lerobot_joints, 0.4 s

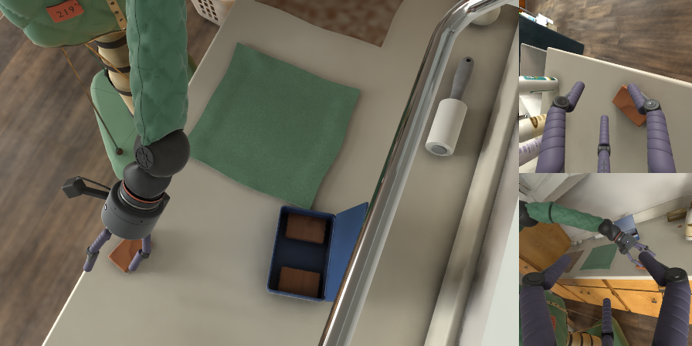R joints 35 19 20 96 62 77 32, 516 -247 296, 36 92 -18, 93 -34 10, 102. L joints -6 59 22 56 40 30 54, 710 -89 67, 27 -63 -73, -94 -1 -34, 72. Torso joints 328. Camera 916 115 802, -32 11 -94, 36 93 -2
{"right_j1.pos": 34.8, "right_j2.pos": 18.9, "right_j3.pos": 19.7, "right_j4.pos": 95.8, "right_j5.pos": 61.7, "right_j6.pos": 77.1, "right_j7.pos": 31.8, "right_grip.pos": 100, "left_j1.pos": -6.5, "left_j2.pos": 59.4, "left_j3.pos": 22.2, "left_j4.pos": 55.8, "left_j5.pos": 39.6, "left_j6.pos": 29.5, "left_j7.pos": 53.9, "left_grip.pos": 70, "t1.pos": 327.6}

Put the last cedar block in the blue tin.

{"right_j1.pos": 34.8, "right_j2.pos": 19.0, "right_j3.pos": 19.7, "right_j4.pos": 95.7, "right_j5.pos": 61.7, "right_j6.pos": 77.2, "right_j7.pos": 31.8, "right_grip.pos": 100, "left_j1.pos": -6.3, "left_j2.pos": 59.7, "left_j3.pos": 22.5, "left_j4.pos": 55.5, "left_j5.pos": 40.3, "left_j6.pos": 29.3, "left_j7.pos": 53.1, "left_grip.pos": 70, "t1.pos": 327.6}
